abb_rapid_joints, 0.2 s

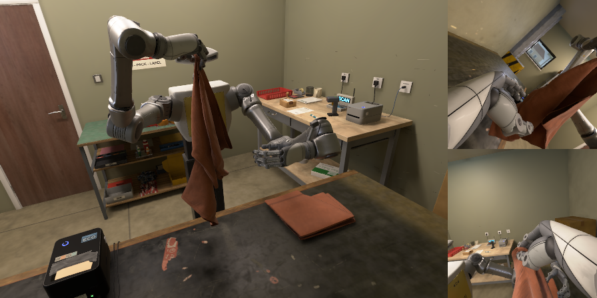R joints 84 42 -2 77 133 -100 24, 534 -128 698, -64 46 -61, 30 88 35, 0, tips 19 53 131, 27 63 137, 8 60 136, -12 52 132. L joints 53 13 9 77 103 -99 37, 643 42 385, -77 -63 -7, -64 77 -1, 59, tips 12 -13 134, 25 -88 135, 6 -89 135, -11 -89 131. Torso joints 804. Base. Camera 1349 -341 768, -86 30 -42, 36 93 -8
T_ROB_R: MoveAbsJ [84.0,41.9,-2.2,76.5,133.0,-99.5,24.4], vmax, fine, tool0;
T_ROB_R: g_MoveTo 0.0;
T_ROB_R: Set_thumb [19.3,53.2,130.7];
T_ROB_R: Set_index [26.9,62.6,137.2];
T_ROB_R: Set_middle [7.5,59.5,136.3];
T_ROB_R: Set_ring [-11.7,52.4,132.1];
T_ROB_L: MoveAbsJ [53.0,13.1,9.3,77.3,103.3,-99.4,37.0], vmax, fine, tool0;
T_ROB_L: g_MoveTo 59.3;
T_ROB_L: Set_thumb [12.4,-13.0,134.2];
T_ROB_L: Set_index [25.0,-88.5,135.3];
T_ROB_L: Set_middle [6.4,-88.6,135.3];
T_ROB_L: Set_ring [-11.5,-88.9,131.1];
Set_torso [804.0];
Set_base [0.0,0.0,0.0];

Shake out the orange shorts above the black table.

T_ROB_R: MoveAbsJ [85.3,40.3,-2.0,74.1,135.3,-102.3,23.3], vmax, fine, tool0;
T_ROB_R: Set_thumb [23.3,84.1,111.6];
T_ROB_R: Set_index [19.4,31.9,122.5];
T_ROB_R: Set_middle [5.8,44.9,127.8];
T_ROB_R: Set_ring [-11.6,51.5,131.7];
T_ROB_L: MoveAbsJ [52.6,13.3,7.4,74.5,108.2,-99.4,37.3], vmax, fine, tool0;
T_ROB_L: g_MoveTo 59.1;
T_ROB_L: Set_thumb [12.2,-13.0,134.2];
T_ROB_L: Set_index [25.0,-88.2,135.3];
T_ROB_L: Set_middle [6.4,-88.3,135.3];
T_ROB_L: Set_ring [-11.4,-88.8,131.2];
Set_torso [805.1];
Set_base [0.0,-0.1,0.0];
